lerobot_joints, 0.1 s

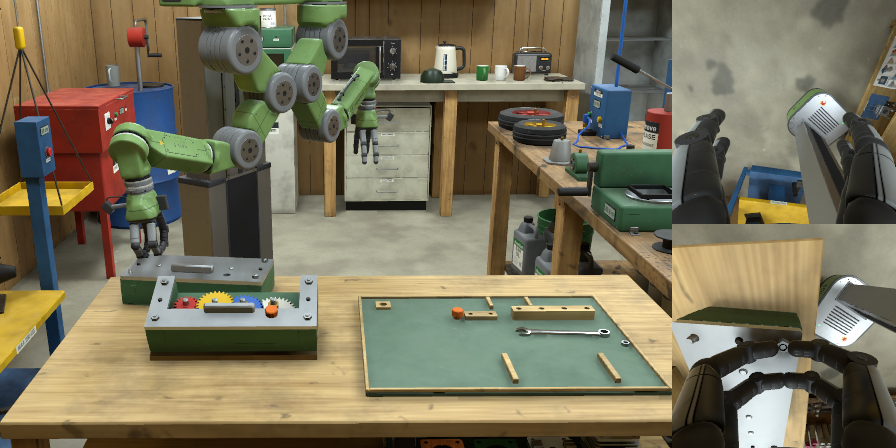R joints 98 -48 80 75 128 146 -95, 66 -474 931, 11 6 -99, -51 86 0, 8, tips 18 -12 129, 18 12 129, -18 6 126, -18 -6 126. L joints 92 -51 79 88 71 -160 109, 69 468 978, 0 0 -100, 65 -76 0, 126, tips 18 74 147, 18 -74 147, -18 -74 147, -18 74 147. Torso joints 774. Base. Camera 1211 -1559 1498, -50 81 -31, 85 53 0
{"right_j1.pos": 98.0, "right_j2.pos": -48.2, "right_j3.pos": 80.1, "right_j4.pos": 75.4, "right_j5.pos": 127.6, "right_j6.pos": 145.7, "right_j7.pos": -95.3, "right_grip.pos": 6, "right_thumb_x.pos": 18.3, "right_thumb_y.pos": -12.3, "right_thumb_z.pos": 129.4, "right_index_x.pos": 18.4, "right_index_y.pos": 11.7, "right_index_z.pos": 128.7, "right_middle_x.pos": -18.4, "right_middle_y.pos": 6.2, "right_middle_z.pos": 126.5, "right_ring_x.pos": -18.4, "right_ring_y.pos": -6.5, "right_ring_z.pos": 126.2, "left_j1.pos": 92.1, "left_j2.pos": -50.6, "left_j3.pos": 79.3, "left_j4.pos": 88.4, "left_j5.pos": 70.6, "left_j6.pos": -160.3, "left_j7.pos": 109.5, "left_grip.pos": 100, "left_thumb_x.pos": 18.4, "left_thumb_y.pos": 74.0, "left_thumb_z.pos": 146.6, "left_index_x.pos": 18.4, "left_index_y.pos": -74.1, "left_index_z.pos": 146.5, "left_middle_x.pos": -18.4, "left_middle_y.pos": -74.1, "left_middle_z.pos": 146.5, "left_ring_x.pos": -18.4, "left_ring_y.pos": 74.1, "left_ring_z.pos": 146.5, "t1.pos": 773.5, "forward.pos": 0.0, "left.pos": 0.0, "turn_left.pos": 0.0}

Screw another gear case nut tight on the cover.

{"right_j1.pos": 98.5, "right_j2.pos": -43.6, "right_j3.pos": 71.0, "right_j4.pos": 83.5, "right_j5.pos": 128.4, "right_j6.pos": 146.8, "right_j7.pos": -68.3, "right_grip.pos": 0, "right_thumb_x.pos": 18.3, "right_thumb_y.pos": -5.3, "right_thumb_z.pos": 125.4, "right_index_x.pos": 18.4, "right_index_y.pos": 0.7, "right_index_z.pos": 123.6, "right_middle_x.pos": -18.4, "right_middle_y.pos": 0.2, "right_middle_z.pos": 124.5, "right_ring_x.pos": -18.4, "right_ring_y.pos": -0.5, "right_ring_z.pos": 124.2, "left_j1.pos": 92.1, "left_j2.pos": -50.7, "left_j3.pos": 79.2, "left_j4.pos": 88.6, "left_j5.pos": 70.6, "left_j6.pos": -160.2, "left_j7.pos": 109.5, "left_grip.pos": 100, "left_thumb_x.pos": 18.4, "left_thumb_y.pos": 74.0, "left_thumb_z.pos": 146.6, "left_index_x.pos": 18.4, "left_index_y.pos": -74.1, "left_index_z.pos": 146.5, "left_middle_x.pos": -18.4, "left_middle_y.pos": -74.1, "left_middle_z.pos": 146.5, "left_ring_x.pos": -18.4, "left_ring_y.pos": 74.1, "left_ring_z.pos": 146.5, "t1.pos": 773.5, "forward.pos": -0.2, "left.pos": 0.0, "turn_left.pos": 0.0}
